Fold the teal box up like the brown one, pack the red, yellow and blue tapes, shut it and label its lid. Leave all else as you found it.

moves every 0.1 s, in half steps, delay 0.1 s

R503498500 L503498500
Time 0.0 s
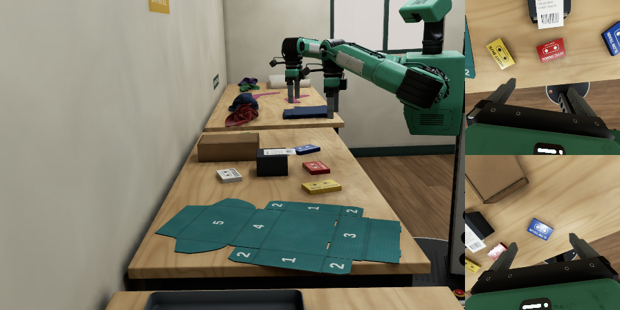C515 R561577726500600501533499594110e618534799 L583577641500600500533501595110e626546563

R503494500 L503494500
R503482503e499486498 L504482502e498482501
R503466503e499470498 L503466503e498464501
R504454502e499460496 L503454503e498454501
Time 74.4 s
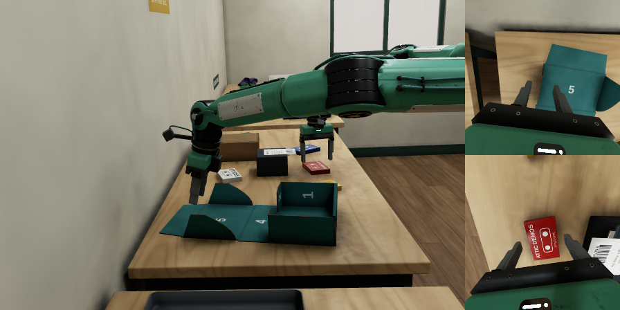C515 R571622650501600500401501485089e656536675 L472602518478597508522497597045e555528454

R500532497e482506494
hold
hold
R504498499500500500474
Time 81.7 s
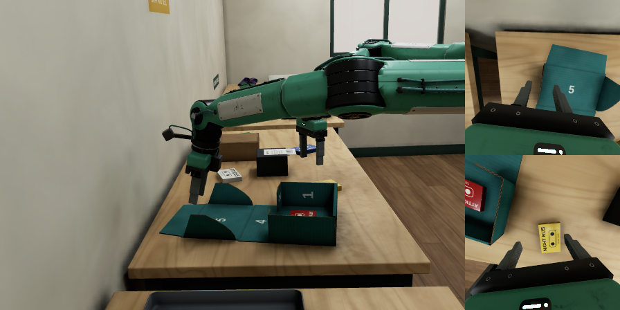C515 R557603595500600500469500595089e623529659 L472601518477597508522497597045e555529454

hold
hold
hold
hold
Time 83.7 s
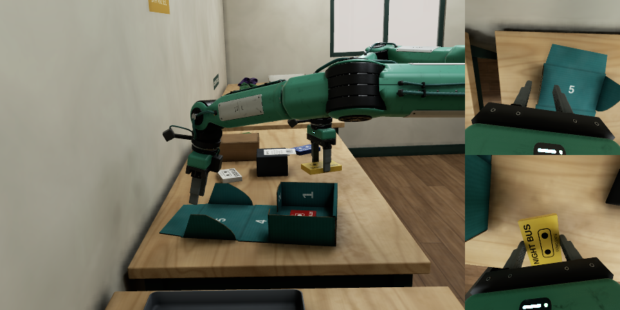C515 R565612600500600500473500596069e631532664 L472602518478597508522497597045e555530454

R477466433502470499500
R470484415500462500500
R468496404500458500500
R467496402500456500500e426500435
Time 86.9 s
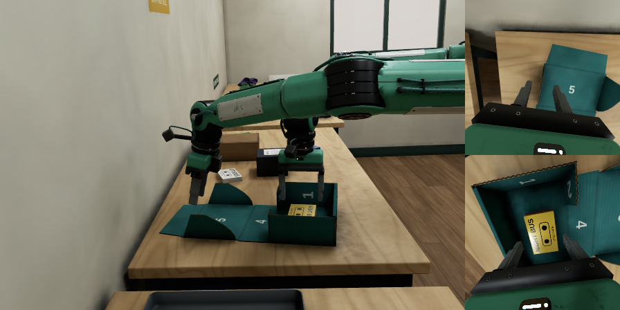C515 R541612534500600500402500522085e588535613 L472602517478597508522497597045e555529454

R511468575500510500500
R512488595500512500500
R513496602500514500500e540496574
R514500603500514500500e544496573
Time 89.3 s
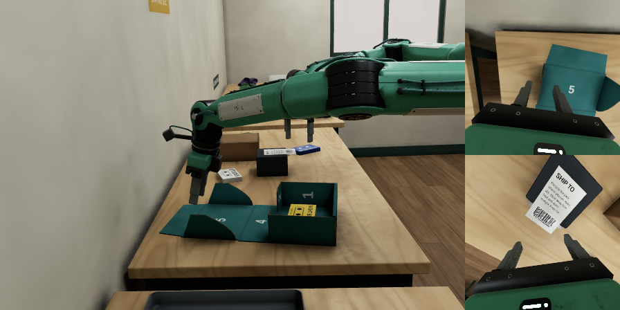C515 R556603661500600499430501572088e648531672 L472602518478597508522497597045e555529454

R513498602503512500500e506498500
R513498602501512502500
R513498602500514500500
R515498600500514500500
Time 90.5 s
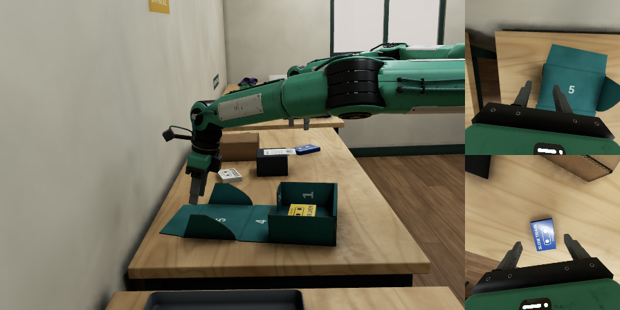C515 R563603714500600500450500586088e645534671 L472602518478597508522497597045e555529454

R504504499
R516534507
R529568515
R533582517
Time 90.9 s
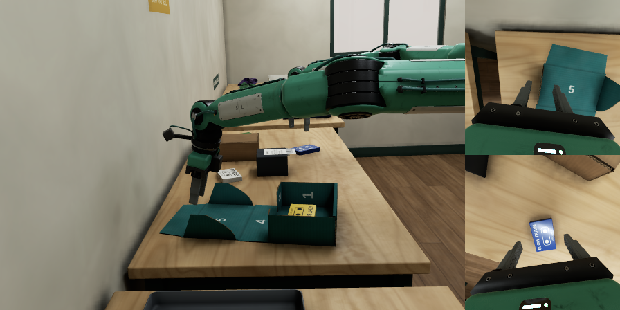C515 R563605715500600500449500586088e646536671 L472602518478597508522497597045e555529454

R526578512
R515568505
R506556500e476526487
R503532497
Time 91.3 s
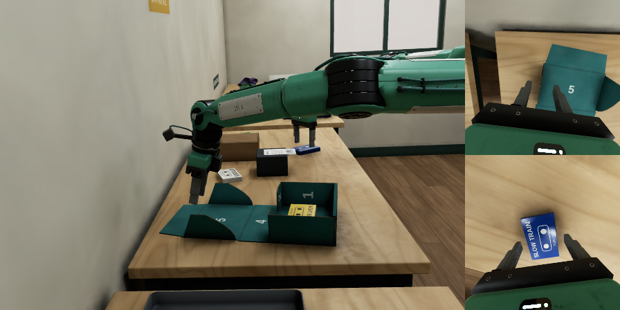C515 R569624718500600500449500586088e646543671 L472602518478597508522497597045e555529454

hold
R502496496
R503496497500500500475
hold
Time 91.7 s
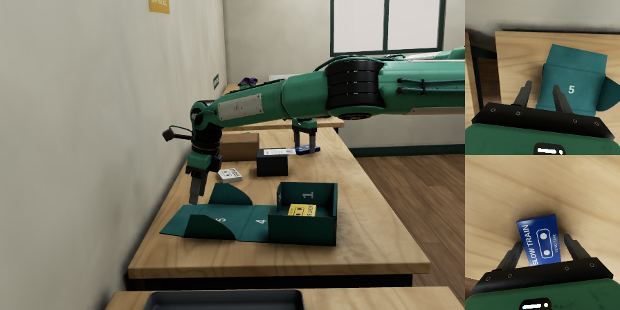C515 R569629718500600500449500586088e645545671 L472602518478597508522497597045e555529454

R500496497
hold
R502488496
R502450496500500500493
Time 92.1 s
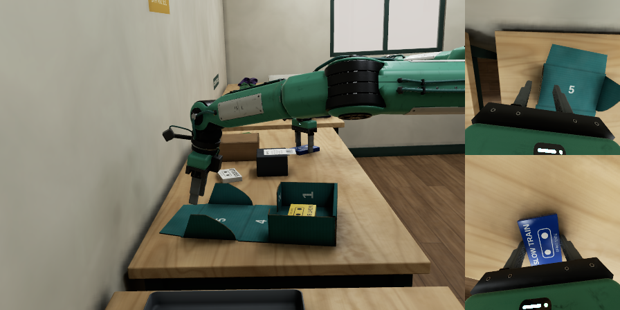C515 R569629718500600500449500586069e645545670 L472602518478597508522497597045e555529454

R502408496500500500504
R503388495
R502394487
R497418466500496500500e514466507
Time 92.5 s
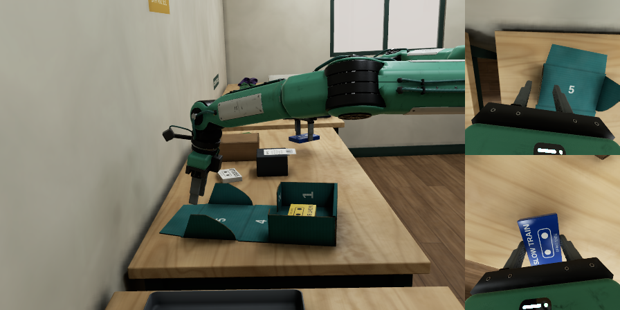C515 R569613718500600500449500586069e649538673 L472602518478597508522497597045e555529454

R492446441500492500500e515472505 Le501504510
R488472415500490500500e517482504
R486488397500488500500
R485494390500486500500
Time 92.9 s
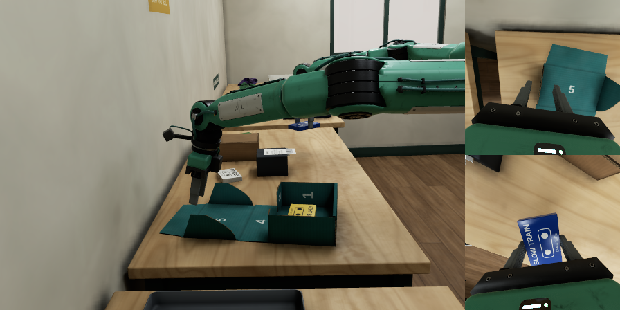C515 R567601707500600500445500584069e655532674 L472602518478597508522497597045e555529454

R485496387498486501500
R486498388497486500500
R485498390499486498500e479496494
R483496388500486500500e475492492
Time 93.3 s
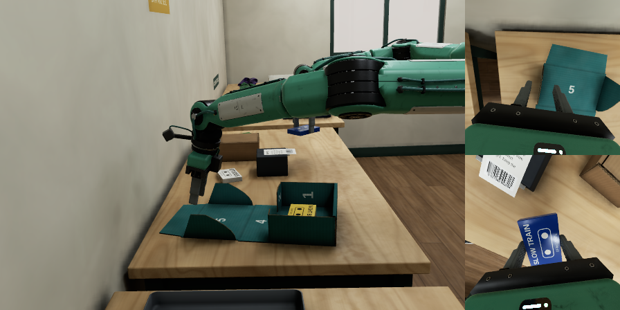C515 R564601683500600500437500578069e657532675 L472602518478597508522497597045e555529454

R483496388500486500500e471492491
R486496388500486500500e464498489
R485496390500486500500e463496487
R485496390497486500500e454496484
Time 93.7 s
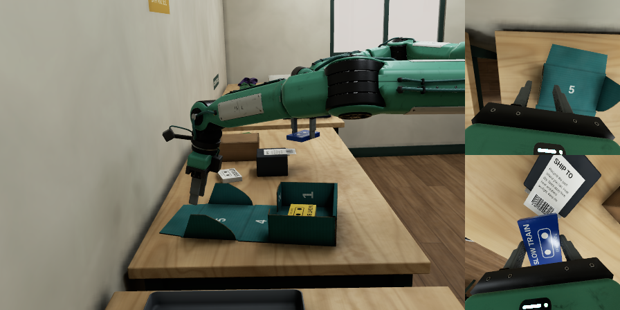C515 R560600660500600501429499571069e652530674 L472602518478597508522497597045e555529454

R485496390497486500500
R485496390500486500500
R485496390500486500500
R486496388500486500500e441494471
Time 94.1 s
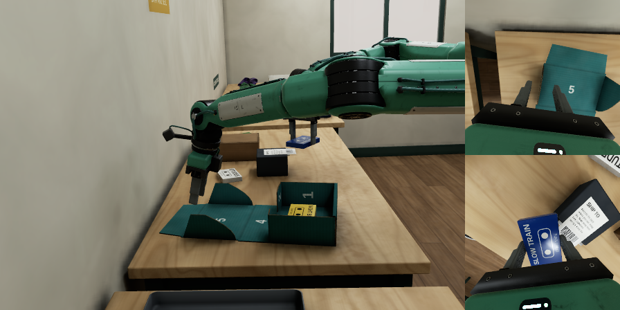C515 R556600636500600500422500563069e643530670 L472602518478597508522497597045e555529454

R486498388500486500500e437494467
R485496390500486500500e432498461
R485496390500486500500e431498456
R486496391498486501500e434498454
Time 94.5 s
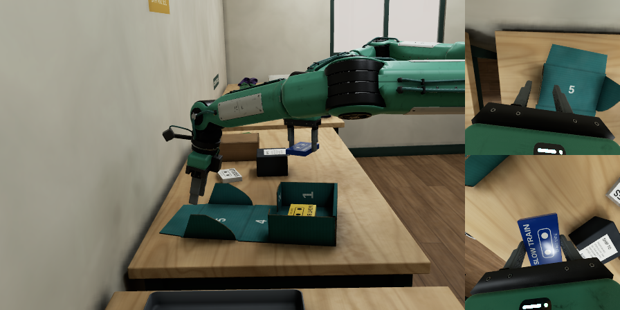C515 R553600613500600501416500554069e630529663 L472602518478597508522497597045e555529454

R486496391498486501500
R485496390500486500500
R485496390500486500500
R486498388500486500500e432500432
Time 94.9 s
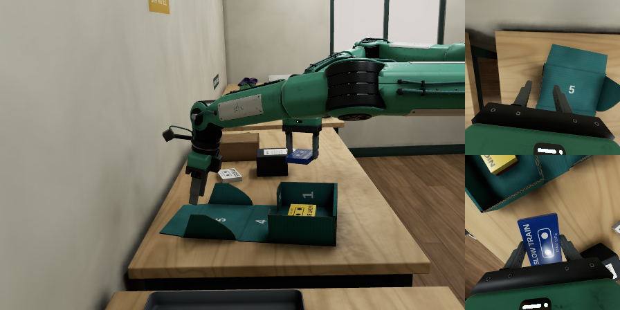C515 R550600592500600500411500546069e616528653 L472602518478597508522497597045e555529454

R486496391498486501500e435496427
R486496391498486501500
R486498391500486500500
R483496391500486500500
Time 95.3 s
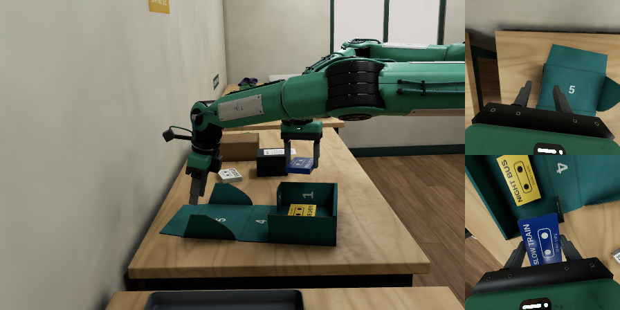C515 R546600565500600500406500535069e602528638 L473602517478597508522497597045e555529454

R486496391498486501500e449504412
R487496393498486501500
R488496400500488500500
R494498437500492500500
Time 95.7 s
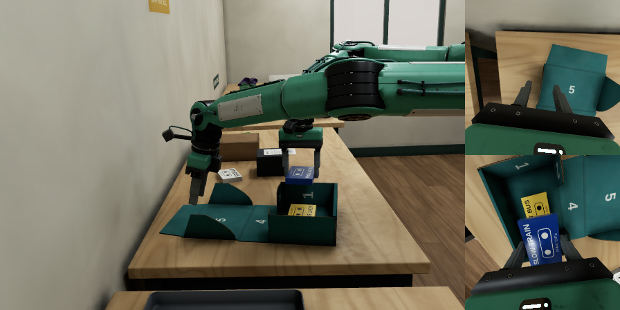C515 R542600542500600500403500525069e591529620 L472602517478597508522497597045e555529454

R499498477
hold
hold
R503498503
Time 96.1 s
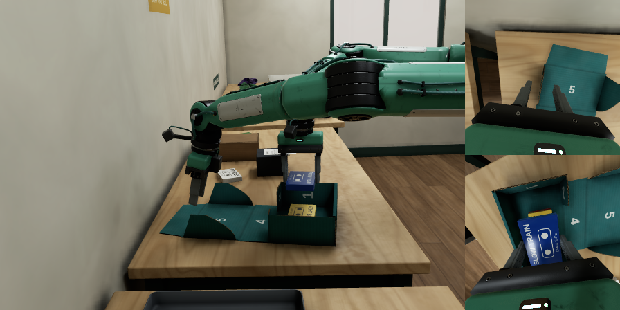C515 R541600533500600500402500522069e588530613 L472602517478597508522497597045e555529454

hold
R501516502e499508498
R501550502e495524491
R503570500e495538491 Le499502511
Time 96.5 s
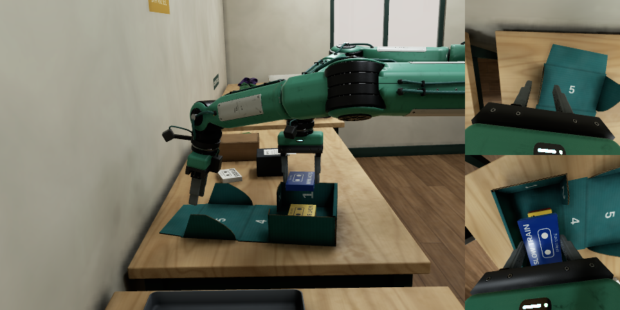C515 R541601534500600500402500522069e588530613 L472602517478597508522497597045e555529454

R503574500e498544491
R501558502
R504544502
R504526502500500503517
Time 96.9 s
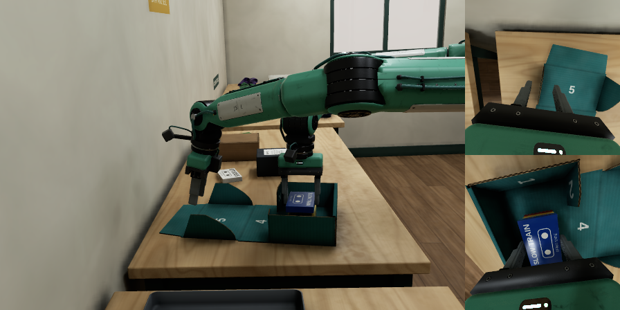C515 R541616534501600500402500522069e588538611 L472602517478597508522497597045e555527454

R501508502
R503500500500500500500
hold
R502476499
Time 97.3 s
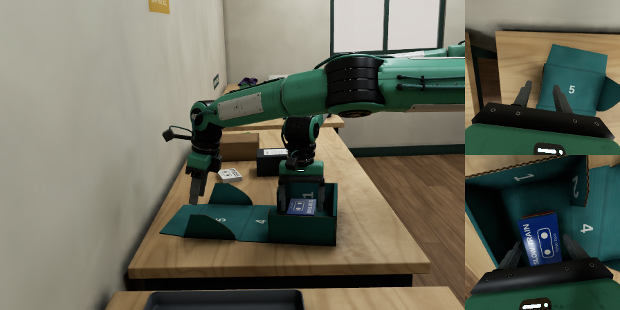C515 R541619534499600500402499522086e588540611 L472602517478597508522497597045e555528454

R501436502
R508414503500500500497e502454512
R521420509498500501500e507456520
R541442515496500501489e513472534
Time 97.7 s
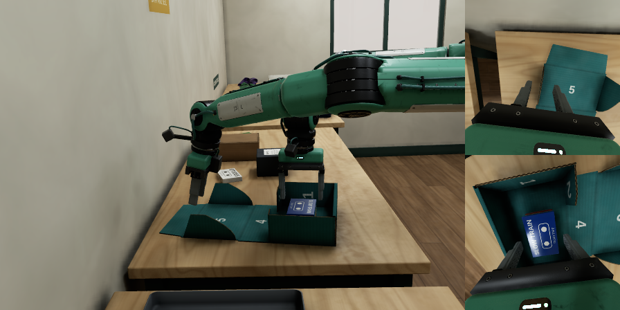C515 R541611534500600500402500522086e588534613 L472602517478597508522497597045e555528454

R563468525494500500500e523482551
R583488532494500500489e529494562
R590496534493500501500e536500570
R592496534493500501489
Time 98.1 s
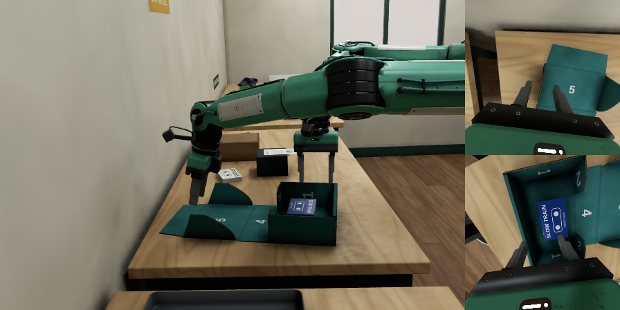C515 R554601539499600497402500522062e593529624 L472602517478597508522497597045e555529454

R594500536493500501500
R572498526
R536500514
R510500502
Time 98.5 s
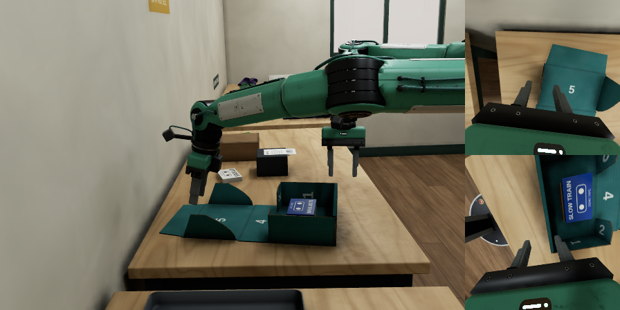C515 R572601545498600492402499522051e601529637 L472602518478597508522497597045e555528454

hold
hold
R504528502 L499518498507500499497
R505556503 L494542500512500498493
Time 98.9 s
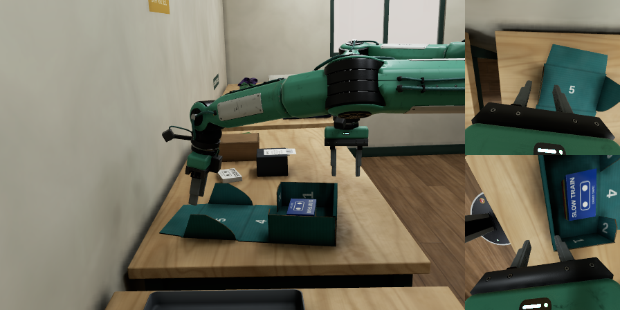C515 R572601546498600492402500522051e602529638 L472602517478597508522497597045e555528454

R504556502 L488556502
R500536500 L488554508503500500497
R501518502 L489554509
L490552506
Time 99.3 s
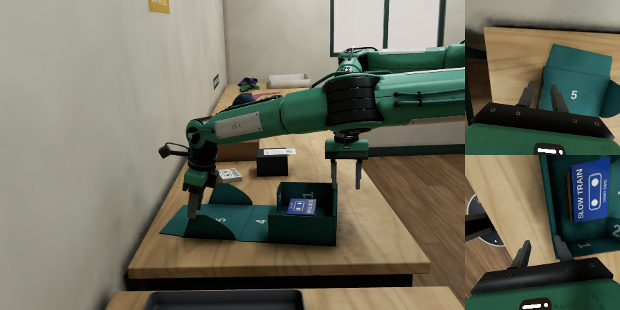C515 R573610546498600492402500522050e601535637 L470612518479597514522491597035e555537457

L494534505
hold
hold
hold
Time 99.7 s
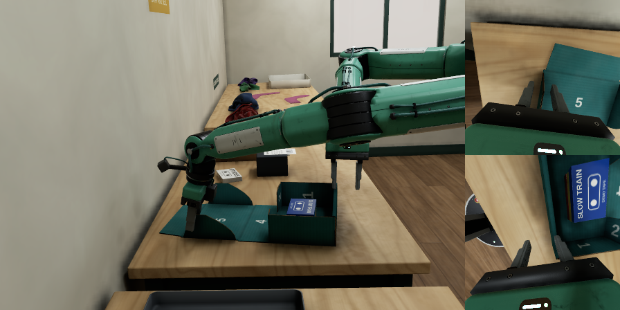C515 R573610546496600492402498522050e601535637 L468620519479597514522491597035e556543462

hold
hold
L501498502
hold
L501498502
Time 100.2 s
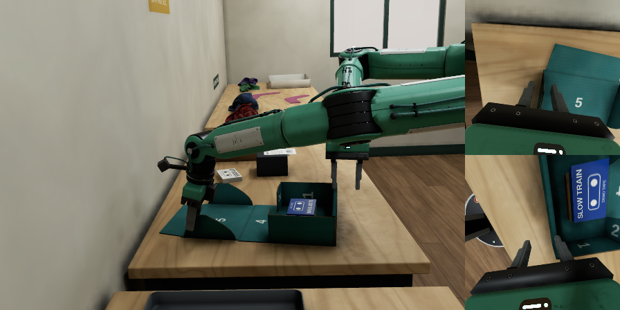C515 R573610546496600492402498522050e601535637 L468620519479597514522491597035e556543462

hold
hold
L503498500500500500465
hold
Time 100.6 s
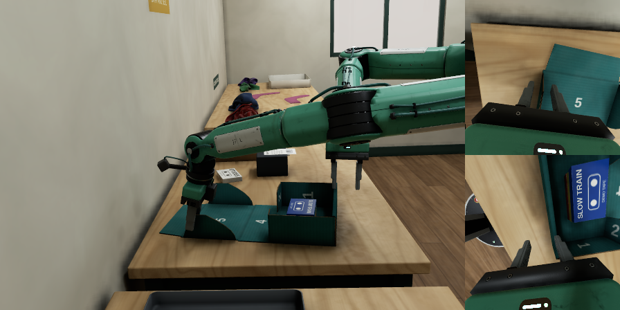C515 R573610546496600492402498522050e601535637 L468620520479597514522491597035e556543462

L502498499
hold
L506492500501500502500
L519464497500500506500e494466471
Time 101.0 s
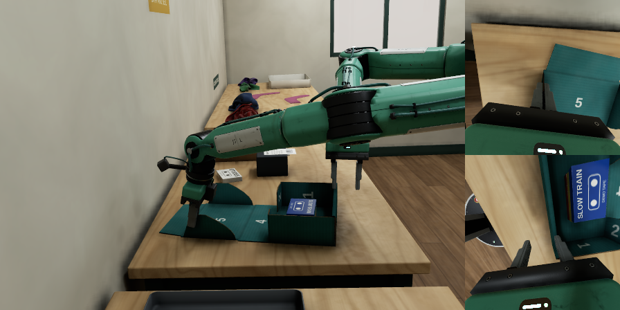C515 R573610546496600492402498522050e601535637 L468620519479597514522491597002e556543462

L535434494498502507500e496438443
Re500506500 L549418493498504507500e501430433
L558422490500504506500e505434435
L563426491501504510500e511428436
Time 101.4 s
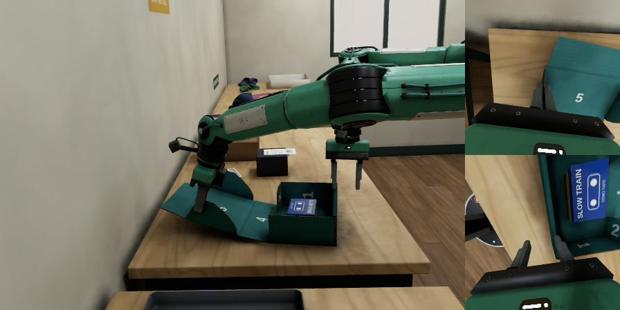C515 R573610546497600493402498522050e601534637 L474607518471595513523494597003e555532450

L570436490500502516500e517434433
L576444490501502520500e521440435
L580454489504500523500
L583462487505500525500
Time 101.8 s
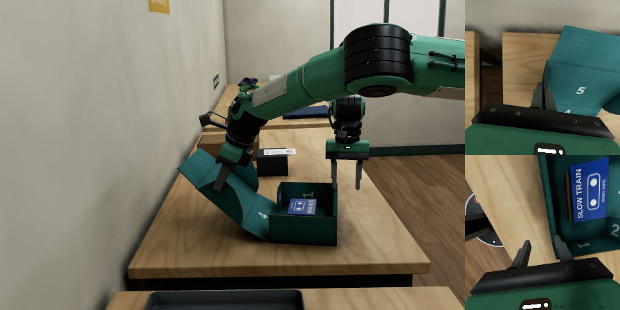C515 R573610546497600493402498522050e601534637 L487593515455588514524497597003e559516435

L586468487504500526500
L588480486505500525500
L589492484506500526500e516500457
L589502484506500526500e511512464
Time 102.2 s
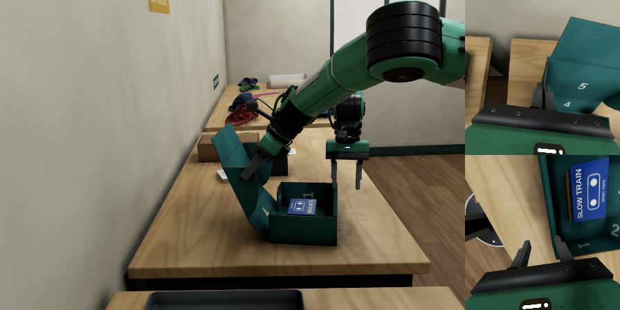C515 R573610546496600493402498522050e601534637 L504586512436575515523500597003e564509423

L588508486506498526500e505526472
L582518485507498523500e500536479
L575524486506500519500e498538488
L562528489506500513500e496538495
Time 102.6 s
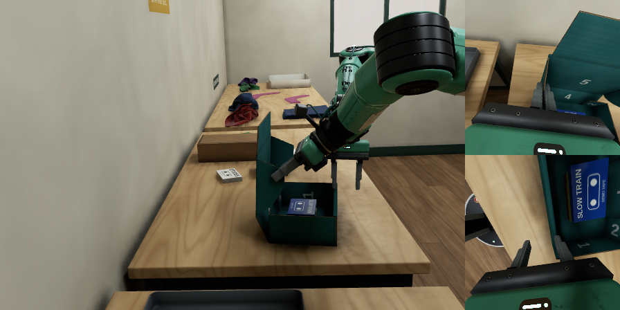C515 R573610546496600493402498522050e601534637 L521587508421559517521501598003e566513416

L552530493505500509500e494540500
L546534492504500507500e493538501
L543532492504500505500e494534502
L529522497e497524500
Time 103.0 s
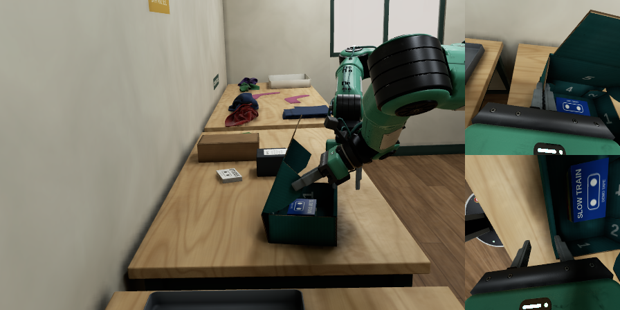C515 R573610546496600493402498522050e601534637 L532592506415550517520500598003e564520416

Le499506498
hold
L501504502500502497500
hold
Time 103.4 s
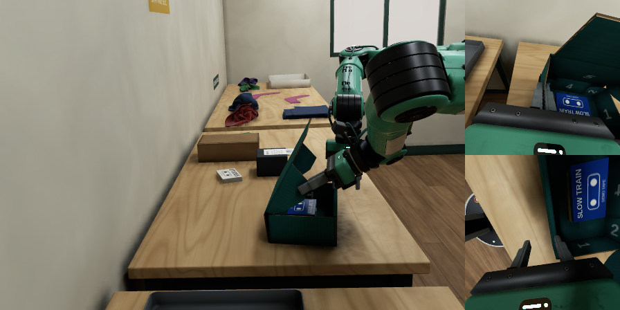C515 R573610546496600493402498522050e601534637 L534594506415549518520500598003e564523417

hold
R510468499499498496500
R519422497503498495500
R525394492507498496500 L503504500500500497500
R531390487509498495500e493434480
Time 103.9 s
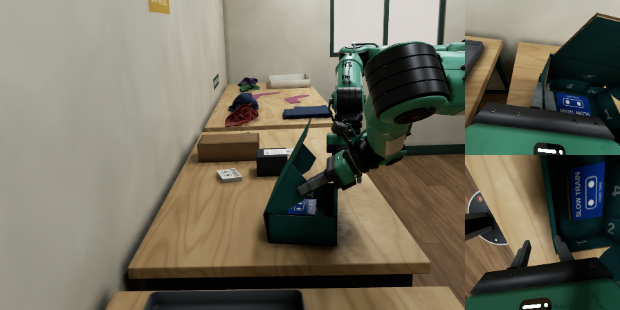C515 R574603546498600494402500521051e601530637 L534594506415549518520500598003e564523416

R521392487508500494500e496432480 L503502500
R509392489505500490500e499440483
R497392490501500489500e500450484
R485394492498500488500e500458484
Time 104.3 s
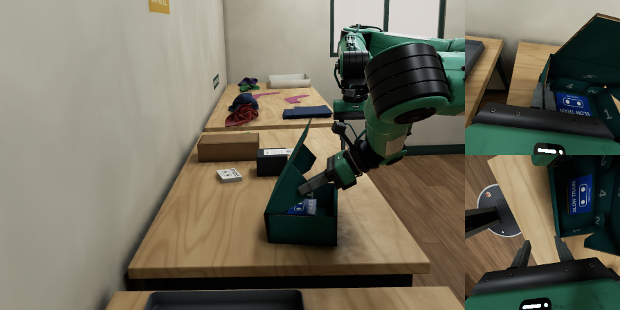C515 R578579544503600499402503521051e601516634 L534594506415549518520500598002e564523416

R468406490498500488500e496466480
R450420488498500491500e488474468
R429438484499500493500e481484459
R413452485499500496500e474488448
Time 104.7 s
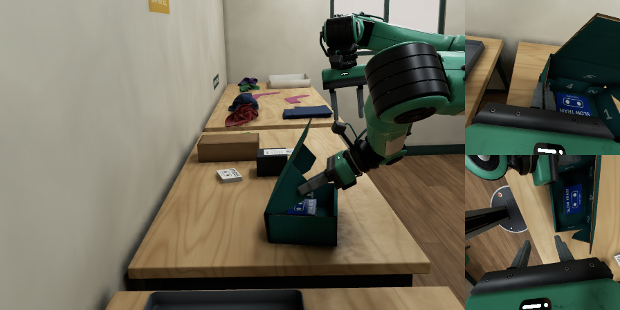C515 R571559541511599498403511521051e600507629 L534594506415549518520500598002e564523416

R403472491499500496500e473502450
R399486499499500496500e470512447
R395502506499500496500e470516444
R401510508499500496500e472518442
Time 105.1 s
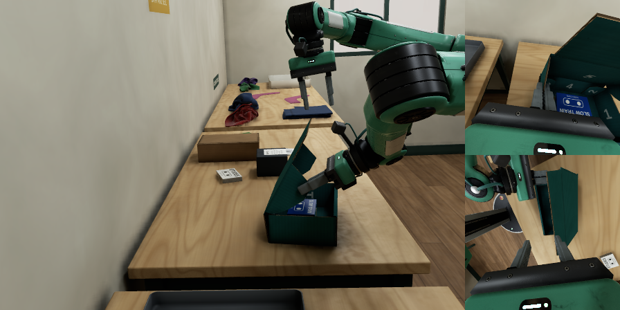C515 R551552539515599497403516520051e594507618 L534594506415549518520500598002e564523416

R440510507e483512462
R480506504e493506485
hold
hold
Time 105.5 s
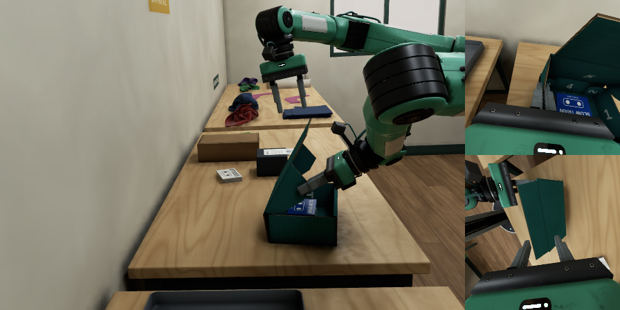C515 R537553540518598496404518520051e591508610 L534594506415549518520500598002e564523416

hold
hold
R501500502
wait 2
R493538504501500504500
